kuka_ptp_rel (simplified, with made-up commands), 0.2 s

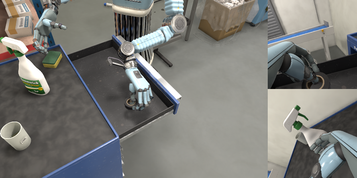R joints 0 39 -1 119 -131 40 -89, 518 -191 289, 30 95 -13, 88 -32 -34, 108, tips 16 23 126, 25 155 127, 7 155 127, -11 156 122, -28 156 103. L joints 28 23 -39 81 -21 -79 113, 601 211 89, 38 -16 -91, -54 -84 -8, 6, tips 16 -79 126, 25 -101 128, 7 -102 127, -11 -97 122, -28 -100 106. Torso joints 568. Camera 1107 375 807, -62 -20 -76, -32 95 1

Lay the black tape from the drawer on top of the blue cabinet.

L: PTP_REL {A1 0.67, A2 0.80, A3 -1.04, A4 0.60, A5 1.08, A6 -0.86, A7 0.55}
L: GRIP(0.0)
